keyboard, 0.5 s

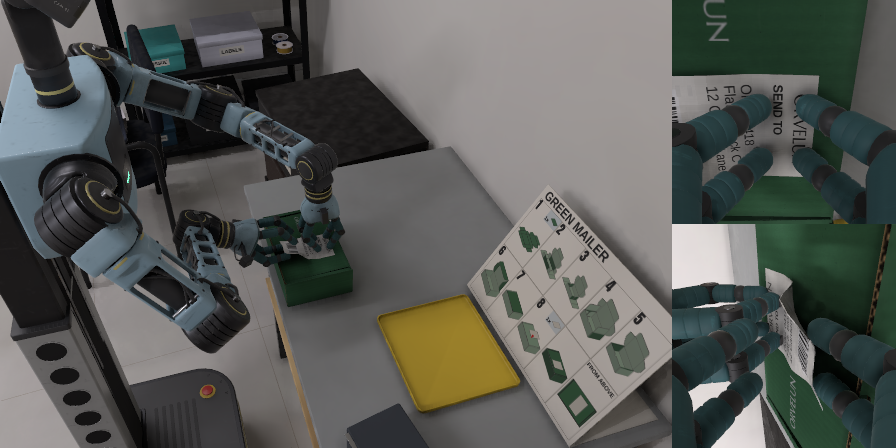R -129 929 985, 86 43 26, -42 90 -12, 27, tips 19 -22 131, 19 21 131, -19 26 130, -19 -22 131. L -49 945 1012, 2 100 0, 96 -2 29, 13, tips 19 14 131, 19 -15 131, -19 -15 131, -19 13 131. Base. Camera 1815, -1 66 75, 100 2 0

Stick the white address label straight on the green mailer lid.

R> a1 r2 z3 index 0 2 0 middle 0 -4 1 L> z4 ring 0 2 0
